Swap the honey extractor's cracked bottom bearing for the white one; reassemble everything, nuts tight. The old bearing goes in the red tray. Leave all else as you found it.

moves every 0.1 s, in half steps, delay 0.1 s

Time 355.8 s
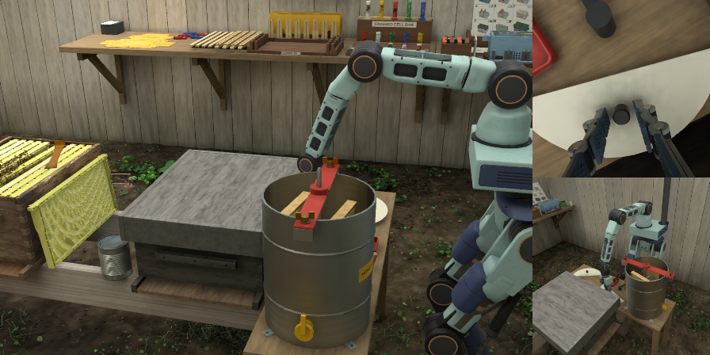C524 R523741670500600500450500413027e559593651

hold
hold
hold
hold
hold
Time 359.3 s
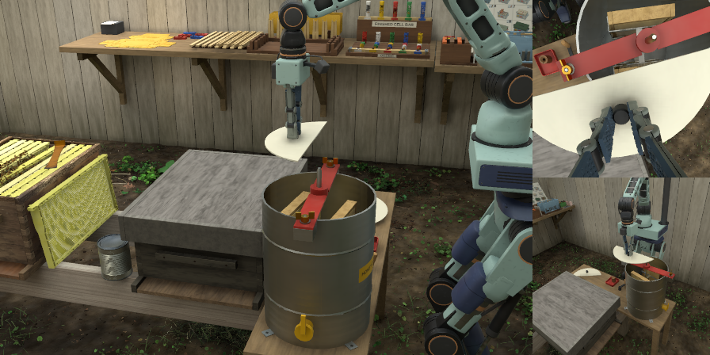C524 R508626611501600500469501405021e591533615

R478544419499492502500
R484564444499494502500
R492564471
R499548488
R501524498
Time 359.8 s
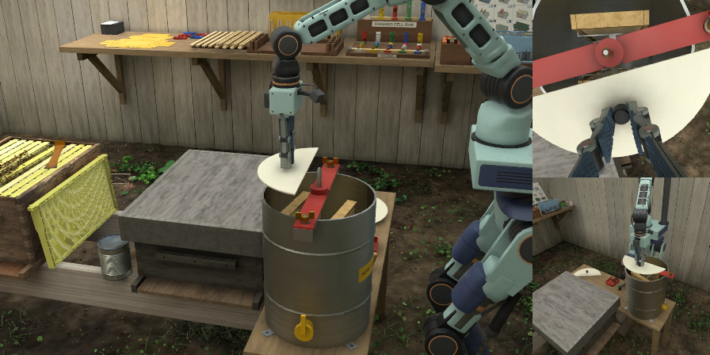C524 R504640597500600500474500403021e585539609

hold
hold
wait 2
R502510501
R502522501
R502532501
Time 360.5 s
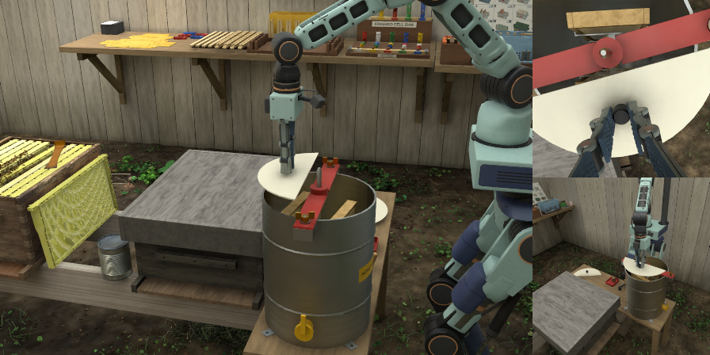C524 R504642597500600500474500403021e584540609

R500532500
R503524499
R503516499
R503512499
R500510500
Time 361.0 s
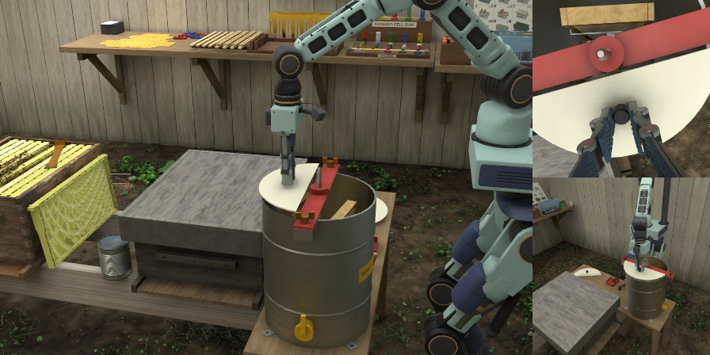C524 R505649597500600500474500403021e583542609

R500512500
R500512500
R502514501
R502512501
R500508500498500499500
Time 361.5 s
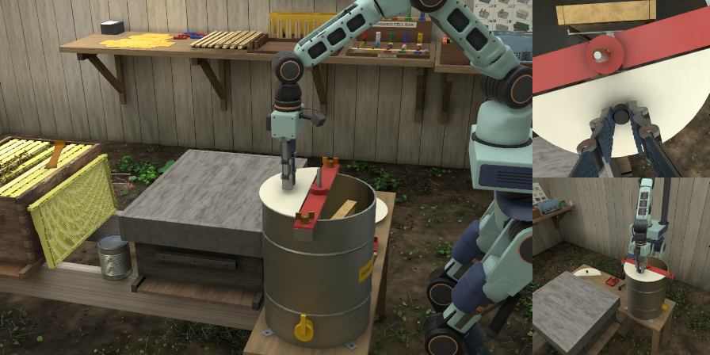C524 R505653597500600500474500403021e582543608

R500504500
hold
hold
R500502500500500500517
R500498500
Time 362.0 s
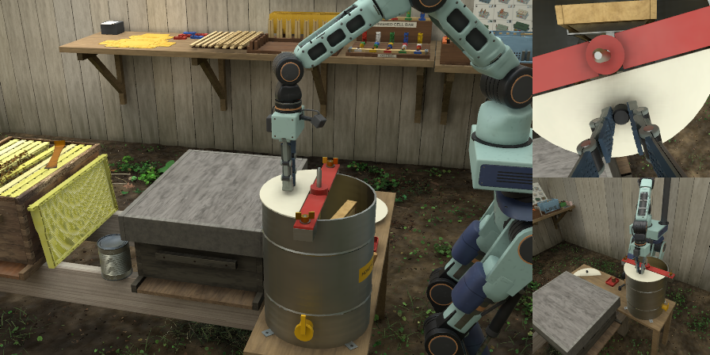C524 R505653597500600500474500404023e582543608

hold
hold
hold
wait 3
R500474500
R499446502
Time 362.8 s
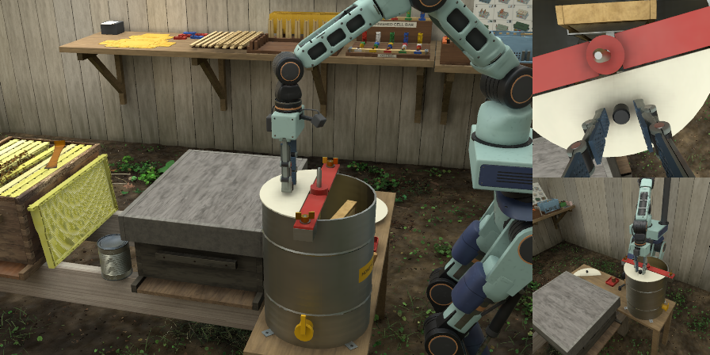C524 R505652597500600500474500404038e582542609

R502418505
R506408514
R515420532501498498500
R524448550501496498500
R534480569500494500500
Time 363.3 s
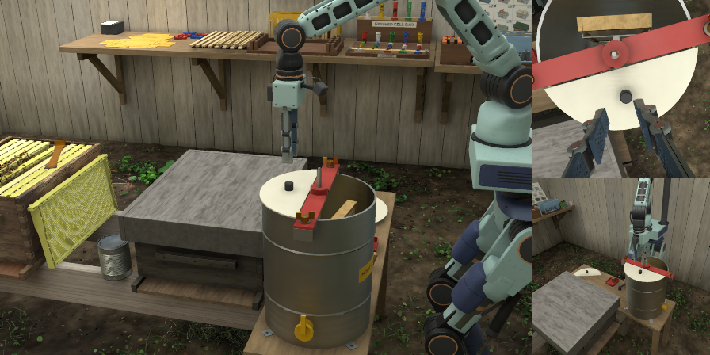C524 R507631602500600500475500403038e590534613

R544500585500494500500
R548510594500492500500
R547514596501490498500
R547516596501490498500
R547518596501488498500
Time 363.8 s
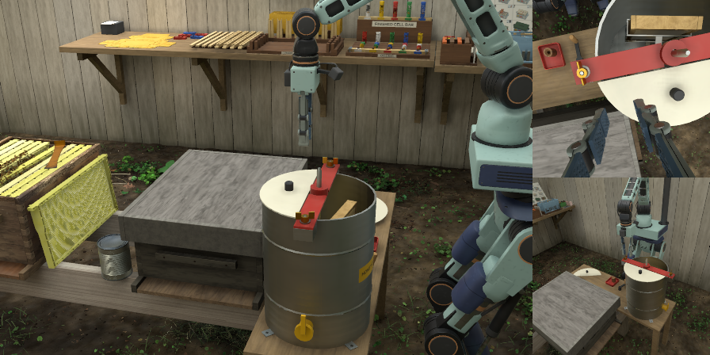C524 R519632626500600500482500402038e599526623

R548518594500488500500
R548518594500490500500
R548524594501490498500
R546530594501488498500e505500525
R544540590500488500500e498504526
